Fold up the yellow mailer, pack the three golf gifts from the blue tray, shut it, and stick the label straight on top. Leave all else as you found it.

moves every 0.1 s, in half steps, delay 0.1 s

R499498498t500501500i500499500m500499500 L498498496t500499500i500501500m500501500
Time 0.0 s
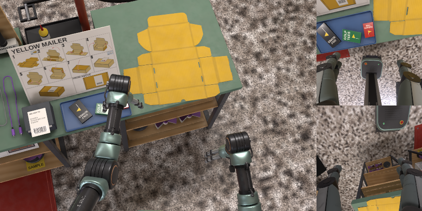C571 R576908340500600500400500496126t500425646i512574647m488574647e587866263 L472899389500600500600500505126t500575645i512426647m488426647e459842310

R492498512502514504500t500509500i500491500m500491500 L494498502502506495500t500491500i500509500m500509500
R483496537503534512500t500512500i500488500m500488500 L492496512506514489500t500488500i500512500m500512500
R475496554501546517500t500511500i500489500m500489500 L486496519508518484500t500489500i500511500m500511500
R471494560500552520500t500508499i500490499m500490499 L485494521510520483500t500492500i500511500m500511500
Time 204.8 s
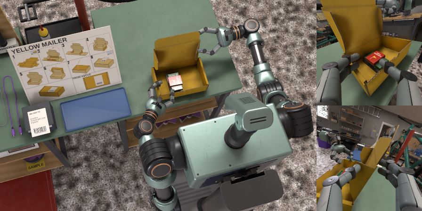C571 R550895459404507471471466589039t500471645i512528647m488528647e620887398 L517921419540526588587518455046t500532645i512469646m488469646e515896292

hold
R498500501
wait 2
Lt500504501
Rt500501501
hold
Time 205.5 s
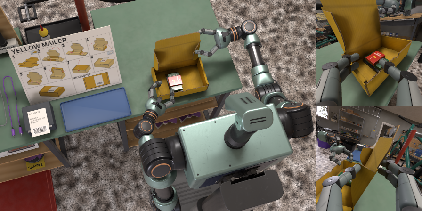C571 R549895459404507471471466589040t500471645i512528647m488528647e619887398 L517921419540526588587519455046t500532646i512469646m488469646e515896292

hold
hold
Lt500505500
Lm500501500
R497498499508500503500
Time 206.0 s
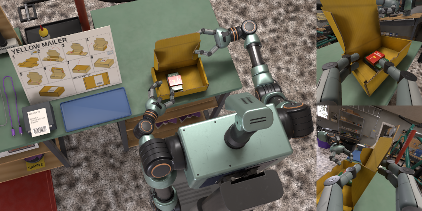C571 R549895459404507471471466589039t500471646i512528647m488528647e619887398 L517921419540526588587519455046t500532645i512469646m488469647e515896292

R498494496522500506500t500500499
R497490493534498508500 Lm500501501
R497488493536498509500t500500499
R497488493536500509500
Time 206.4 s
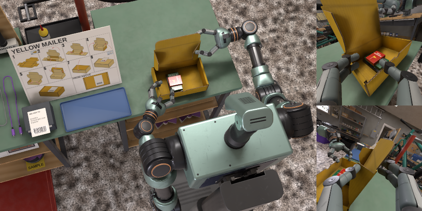C571 R549893458404508472472450582041t500470646i512528647m488528647e620888396 L517921419540526588587519455046t500532645i512469646m488469647e516896292

R497490493535500507500 Lt500505501
R497488493536498509500
R498488494536498509500t500503500
R498488494536500509500i500499499
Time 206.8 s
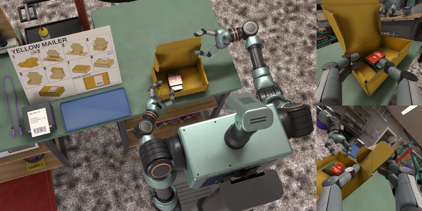C571 R549891457404509474475429566042t500469646i512528647m488528647e621890394 L517921419540526588587519455046t500532645i512469646m488469647e516896292

R499488492536500509500t500504499
R499488492536498509500
R497488493536498509500t500504499 Lt500504501m500499500
R498490494536500509500
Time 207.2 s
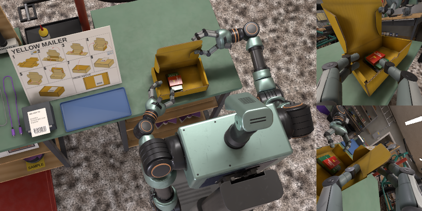C571 R549889455404510476479413545040t500470645i512527646m488528647e622891392 L517921419540526588587519455046t500532645i512469646m488469647e516896292

R498494496538502508500
R498496496538502508500t500504499
R499498498538502508500t500505499
R500500500538504508500i500500501
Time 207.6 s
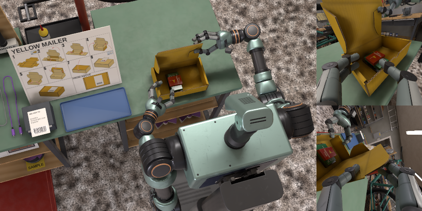C571 R549889454403511479484404521041t500469646i512527646m488528647e623892389 L517921419540526588587519455046t500532646i512469646m488469647e516896292

R500498500540504507500t500506499
R500498500540504507500
R501500502540504507500t500507499
R501502502540504507500
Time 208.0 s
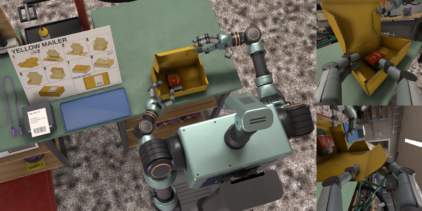C571 R549889454402511485490401496042t500469646i512529647m488528647e625894386 L517921419540526588587519455046t500532646i512469646m488469647e516896292

R504506498539508505500t500507499
R505510496538510503500i500497499 Lm500501500
R505514496538512503500 Lt500505500
R506520498536512502500t500501500i500496499
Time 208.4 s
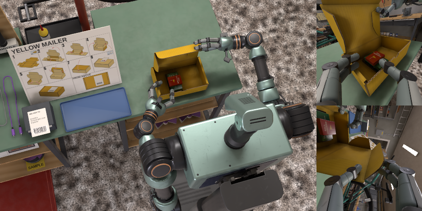C571 R550890453401511493492405471036t500476645i512530647m488528647e627896381 L517921419540526588587519455045t500532646i512469646m488469647e516896292

R504530498533514501500t500498500i500496499
R501536502519514499500t500495501
R499536507497512499500t500492502i500494499
R496534510480510500500t500491502
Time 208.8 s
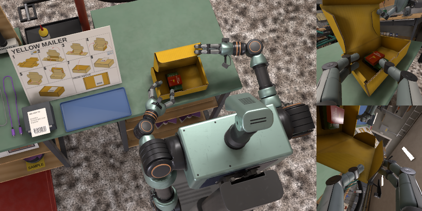C571 R550894453401510504489411455033t500479644i512531647m488528647e629898375 L517921419540526588587519455045t500532645i512469646m488468646e516896292

R496534510476508499500t500490502i500492498 Lt500506501
R495528509480506500500t500490502i500491498
Rt500490502
Ri500491498
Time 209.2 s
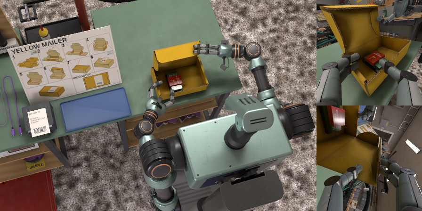C571 R550898454401509508489406469038t500474645i512530647m488529647e628898374 L517921419540526588587519455046t500532645i512469646m488468646e516896292

Rt500491501i500491498
Ri500491498m500497499 Lm500502500
Rt500492501i500491498
hold
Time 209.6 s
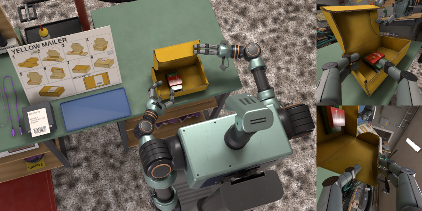C571 R550898454401509508489406469041t500470645i512528646m488529647e628898374 L517921419540526588587519455046t500532645i512469646m488469646e516896292

Rt500496501i500495499
Rt500503499i500496499m500497499
Rt500506499i500495499m500495499
Ri500495499
hold
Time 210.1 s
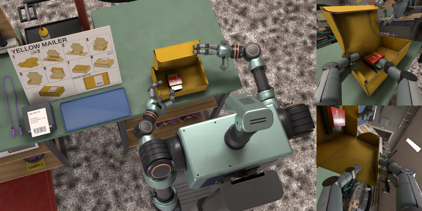C571 R550899455401510508488406469037t500474644i512528646m488529646e628898374 L517921419540526588587519455046t500532645i512469646m488469646e516896292

R499506503497500499500t500500501i500496499m500496499
Rt500498501i500497500m500497500
Rt500497501i500498500m500498500
Rt500496501 Lm500502501
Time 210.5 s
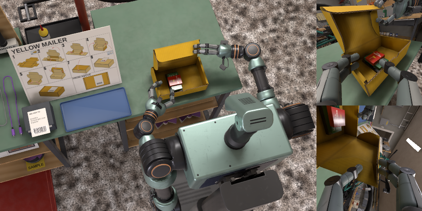C571 R550899455401510508488406469036t500476645i512529647m488529647e628898374 L517921419540526588587519455046t500532645i512469646m488469646e516896292

Ri500498500m500498500
Lt500505501
Rt500496501i500498500m500499500 Lm500502500
R498508501
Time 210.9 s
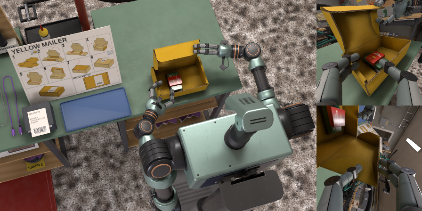C571 R550899455401510508488406469038t500474645i512530647m488530647e628898374 L517921419540526588587519455046t500532646i512469646m488469647e516896292

Ri500498499
hold
R511500500
R536486498t500496500
R553480502
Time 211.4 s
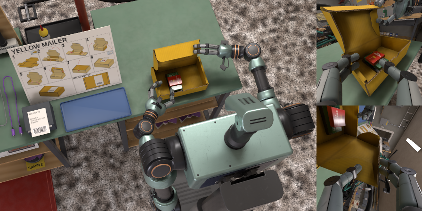C571 R551898454401510508488406469041t500472645i512531647m488530647e631898374 L517921419540526588587519455046t500532646i512469646m488469647e516896292

R555486507t500500499i500496500m500498500 Lm500501499
R550494510t500504499i500494499m500496499
R546494511t500505499i500493499m500495499
R544492512t500499501i500499500m500501500 Lm500501500
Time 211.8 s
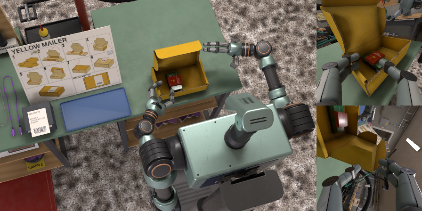C571 R563895456401510508488406469037t500473645i512527646m488527646e642895375 L517921419540526588587518455046t500532646i512469646m488469646e515896292

R546492511m500502500
R534494508
R514496503m500501500
Ri500501500 Lt500505500
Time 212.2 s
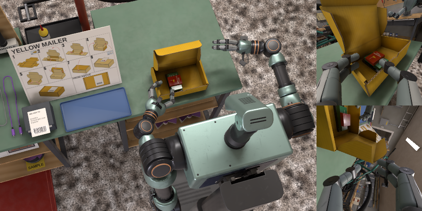C571 R571894457401510508488405470039t500471646i512527646m488527646e648892376 L517921419540526588587519455046t500532646i512469646m488469646e515896292

R498500501
hold
R497500503488500498500t500492500i500509500m500509500 Lm500501501
R492498508467500499500t500490500i500510500m500510500 L500522494
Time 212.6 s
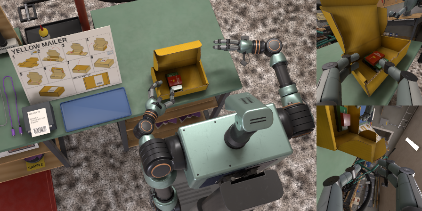C571 R571894457401510508488405470040t500471646i512528647m488528646e648892377 L517921419540526588587519455046t500532645i512469646m488469646e515896292

R487496510450500499500
R487496510444502500500 Lt500505501
R487496510444502500500
R487496510443502498500
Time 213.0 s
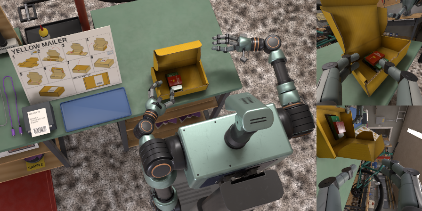C571 R569893459401512504488401505058t500462646i512537646m488537646e644892380 L517921419540526588587519455046t500532645i512469646m488469647e516896292

R488496512445502497500
R487496510444502495500
R487496510444502495500
R487494510444502495500 Lm500501500
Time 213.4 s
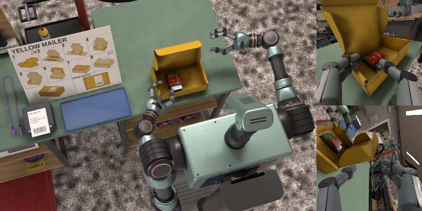C571 R567892461401515500486412545058t500461646i512537646m488537646e641891385 L517921419540526588587519455046t500532645i512469646m488469647e516896292

R488494507446502495500
R488494507445504493500
R488494507445504493500
R487494510445504493500
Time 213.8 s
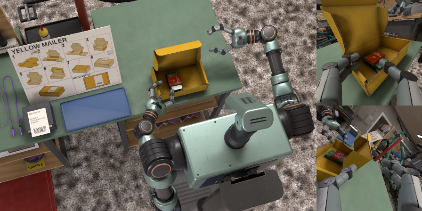C571 R565891463402518495485437576058t500461646i512537646m488537646e637890389 L517921419540526588587519455046t500532645i512469646m488469647e516896292

R486494508447504492500
R488494507446506490500
R487492505443506489500
R485492506446506490500 Lt500505501
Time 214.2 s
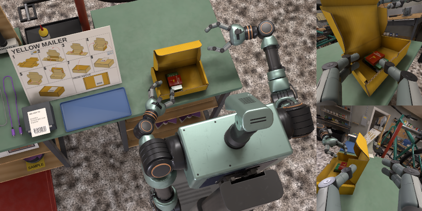C571 R563890464403521491485472595058t500461646i512537646m488537646e634889393 L517921419540526588587519455046t500532645i512469646m488469647e515896292

R485492506445506488500
R485492506445506488500
R484492504447506487500
R484492504446506486500
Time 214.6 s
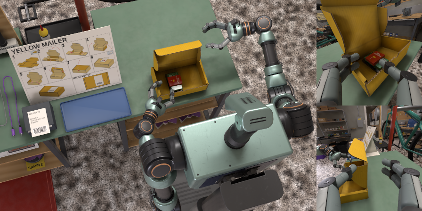C571 R560888465404524486489513599058t500461646i512537646m488537646e630887397 L517921419540526588587518455046t500532645i512469646m488469647e515896292

R483492505446508486500 Lm500500499
R480492504446508486500 Lm500500499
R479492502448508485500 Lm500500501
R479494502447508483500 Lm500500501
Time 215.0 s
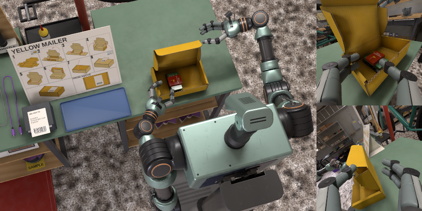C571 R556887466406527481497550586058t500461646i512537646m488537646e625885401 L517921419540526588587518455046t500532646i512469646m488469646e515896292

R470496502449510482500
R460496497449510482500
R435506490462508486500
R405524481482504492500
